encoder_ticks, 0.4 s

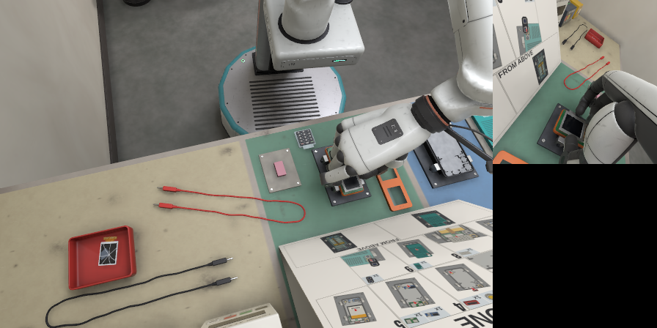R joints -11 17 97 -65 83 86, 640 -29 31, 7 -1 -100, 14 -99 2, 25, tips 23 34 155, 24 99 157, 9 63 101, -14 58 87, -30 55 80. Torso joints 301. Camera 797 -280 605, -35 5 -94, 11 99 1
1923,2242,3150,1309,2996,3027,25,23,34,155,24,99,157,9,63,101,-14,58,87,-30,55,80,301

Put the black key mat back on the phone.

1933,2163,3219,1311,2963,3053,21,23,37,154,24,97,156,8,62,105,-14,57,93,-30,56,84,301
